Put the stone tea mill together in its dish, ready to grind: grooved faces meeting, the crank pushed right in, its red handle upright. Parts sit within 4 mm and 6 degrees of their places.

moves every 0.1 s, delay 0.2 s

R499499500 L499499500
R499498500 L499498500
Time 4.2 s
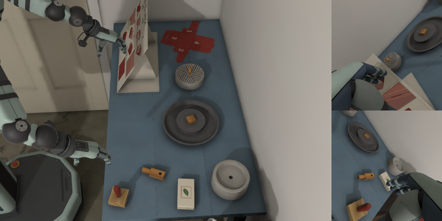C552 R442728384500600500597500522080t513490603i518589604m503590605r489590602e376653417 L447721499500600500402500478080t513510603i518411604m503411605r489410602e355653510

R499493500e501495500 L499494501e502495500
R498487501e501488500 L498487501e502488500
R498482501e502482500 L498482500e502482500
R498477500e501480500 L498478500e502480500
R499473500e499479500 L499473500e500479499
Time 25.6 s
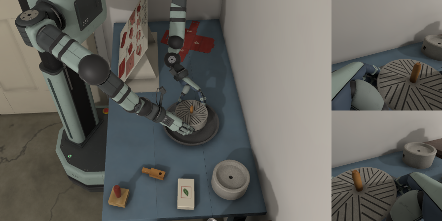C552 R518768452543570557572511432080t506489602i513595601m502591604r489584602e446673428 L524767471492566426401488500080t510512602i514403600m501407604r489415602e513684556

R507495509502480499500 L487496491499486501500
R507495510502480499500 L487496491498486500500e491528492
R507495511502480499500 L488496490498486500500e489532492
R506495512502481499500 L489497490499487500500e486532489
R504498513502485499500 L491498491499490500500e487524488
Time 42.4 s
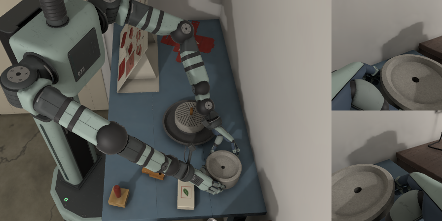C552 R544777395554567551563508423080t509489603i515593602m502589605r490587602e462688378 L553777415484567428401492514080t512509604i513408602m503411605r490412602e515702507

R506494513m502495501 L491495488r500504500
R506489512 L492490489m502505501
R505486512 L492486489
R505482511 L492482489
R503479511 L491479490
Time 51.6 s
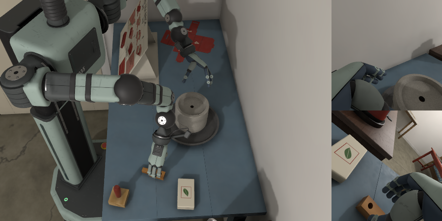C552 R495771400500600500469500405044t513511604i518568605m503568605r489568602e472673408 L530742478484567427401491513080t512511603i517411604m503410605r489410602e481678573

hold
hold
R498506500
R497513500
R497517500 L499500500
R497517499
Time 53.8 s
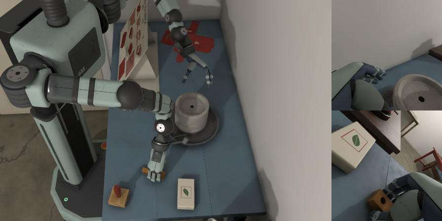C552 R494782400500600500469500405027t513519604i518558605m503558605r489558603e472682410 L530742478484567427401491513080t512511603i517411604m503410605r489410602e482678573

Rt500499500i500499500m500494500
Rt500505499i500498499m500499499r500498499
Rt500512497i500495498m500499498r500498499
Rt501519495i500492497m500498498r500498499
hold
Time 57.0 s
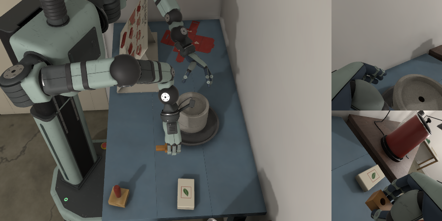C552 R510752413500600500517500401021t512521604i517555605m503554605r490553602e471659414 L530742478484567427401491513080t512511603i517411604m503410605r489410602e482677573

R511482510500489500500e498493500
R506489505500494500500
hold
R499499500
hold
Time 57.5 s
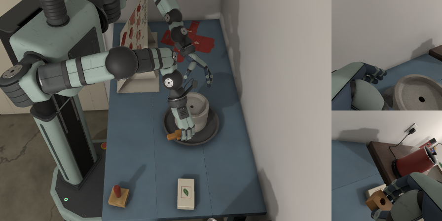C552 R518740419500600500540500408021t512521604i517555605m503554605r490553602e469653414 L530742478484567427401491513080t512511603i517411604m503410605r489410602e482677573

hold
B499502505
B498508518
B495516535
B492523550
B491526558
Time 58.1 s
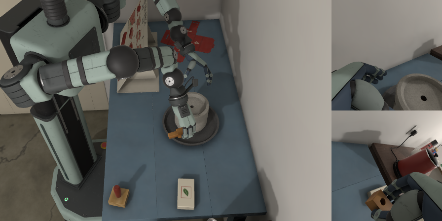C552 R520740425500600500544500410021t512521604i517555605m503554605r490553602e473653421 L530741484487567427401492510080t513511603i517411604m503410605r489410602e476677580

Rt500516496r500497499 B491527560
B492524553
B494518540
B496510522
R499500494501499500500
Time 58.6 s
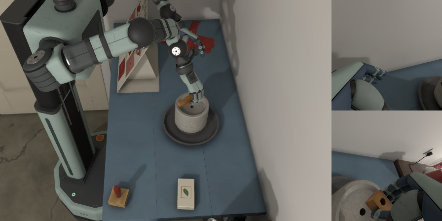C552 R528740462500600499560500420021t512521604i517555605m503554605r489553602e481653445 L526742523501566425401491491080t513511603i517411604m503410605r489410602e457677603

R499500496
hold
hold
hold
hold
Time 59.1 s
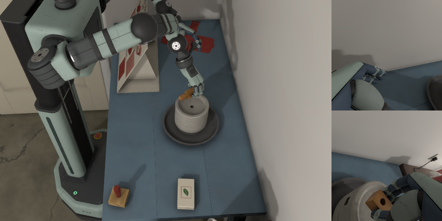C552 R528740468500600500563500423021t512521604i517555605m503554605r489553602e482653450 L524741527504567426401492487080t513511603i517411604m503410605r489410602e453677607

hold
hold
hold
hold
L504492495503499501500
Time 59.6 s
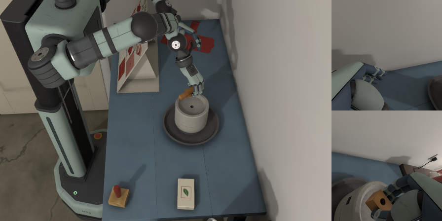C552 R528740468500600500564500423021t512521604i517555605m503554605r489553602e482653450 L524742528504567426401491487080t513511603i517411604m503410605r489410602e453677607

L510484489508498502500
L517475481512496503500
L523468477516495504500
L527464475518495505500
L528462475519494504500
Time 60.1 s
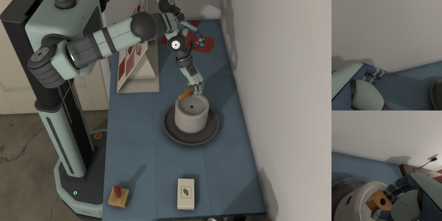C552 R528740469500600500563500423021t512521604i517555605m503554605r489553602e482653450 L530734523504576435402490482080t513511603i517411604m503410605r489410602e466674602

L526463475519493504500
L524465476517494504500
L518472481513495503500e529462452
L511480487510497502500e516468462
L505489494e507482479
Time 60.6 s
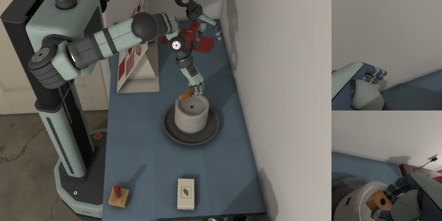C552 R528740468500600500564500423021t512521604i517555605m503554605r489553602e482653450 L544718512504592461405491469080t513511603i517411604m503410605r489410602e491658581

hold
L498500500500500500500
hold
B500500501
B500500509
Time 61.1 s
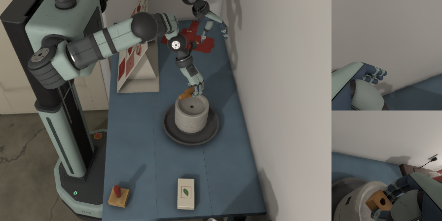C552 R528740469500600500564500423021t512521604i517555605m503554605r489553602e482653450 L547713510503595469406492466080t513511603i517411604m503410605r489410602e495649572

B500501524
B500502541
Rt501516495i501491497m500497499 B500503554
B500503563
B499503566
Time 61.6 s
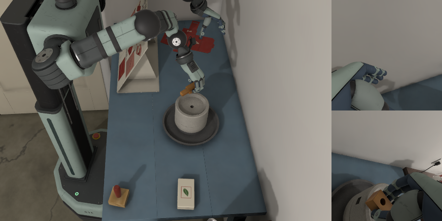C552 R529740477500600500569500427021t512521604i517555605m503554605r489553602e485653456 L545713518505595470409492460080t513511603i517411604m503410605r489410602e489649578

L499499498 B499503563
B500503556
B500502544
B500501529
B500500512
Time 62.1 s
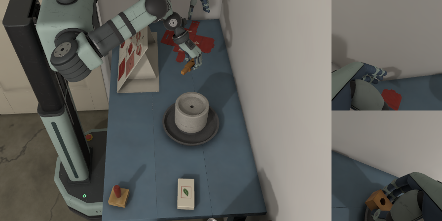C552 R528740508500600500584500445021t513521604i518555605m503554605r489553602e490653476 L533713552512595471421492440080t513511603i517411604m503410605r489410602e466649596

hold
hold
R503504493500499500500e500500500 B500500501
R508509489
R514514483500498500500
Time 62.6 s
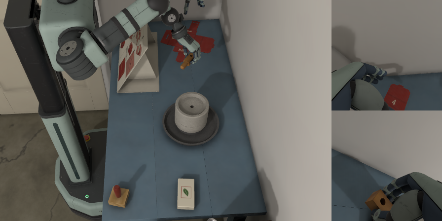C552 R527740514500600500586500450021t513521604i518555605m503554605r489553602e490653481 L530713558513595472424492436080t513511603i517411604m503410605r489410602e460649599

R518518476500497500500
R521521472500497500500
R521521472500497500500
R520520473500496500500
R519519476
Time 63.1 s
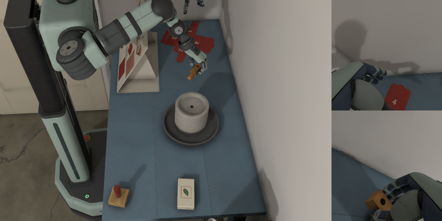C552 R536750503499600499589500454021t513521604i518555605m503554605r489553602e497657473 L530713559513595472424492435080t513511603i517411604m503410605r489410602e460649599

R515515481500498500500
R509510486500498500500
R504504493
R501501497
hold
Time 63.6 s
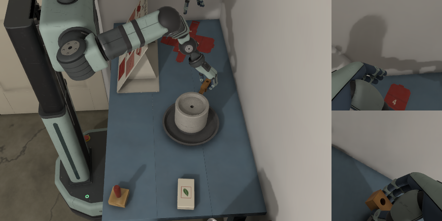C552 R545758493499600499591501458021t513521604i518555605m503554605r489553602e500660467 L530713559513595472424492435080t513511603i517411604m503410605r489410602e459649599

hold
R496499496
R494499493
R495499493
R496499494
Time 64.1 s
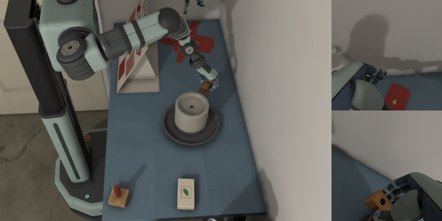C552 R545759492499600499591501458021t513521604i518555605m503554605r489553602e500661467 L530713559513595472424492435080t513511603i517411604m503410605r489410602e459649599

R496499493
R495499492
R495499492
R496499492
R497500494
